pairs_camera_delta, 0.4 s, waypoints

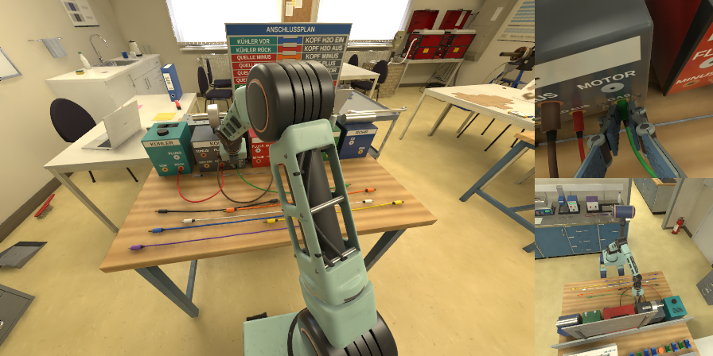R -142 -66 821, -8 28 96, 99 -10 12, 14. Base. Head -9 41. Camera 546, 0 -75 -66

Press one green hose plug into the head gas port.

position x=-1 y=+0 z=+1 rotation rx=+0.9 ry=+0.0 rz=+0.1 grip=+11 | base forward=+0 left=+0 turn_left=+0.0 | head pan=+0.1 tilt=+0.0
